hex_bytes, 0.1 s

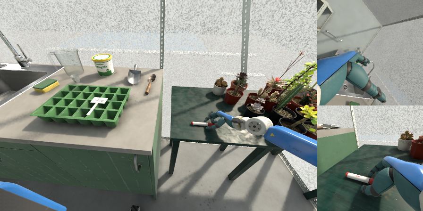R 264 509 424, -68 73 6, 9 0 100, 21, tips 16 22 124, 15 72 125, 6 43 74. L -467 -31 326, -3 7 100, 98 20 2, 96, tips 15 12 123, 21 -106 124, 4 -106 125. Base. Head 6 41. Camera 1282, 0 66 75, 100 0 0

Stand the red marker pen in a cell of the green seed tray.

800800800800800800FFF81A89D7C181A7667C0800800800800800800800800800000800800800800800800800800800800800800800800
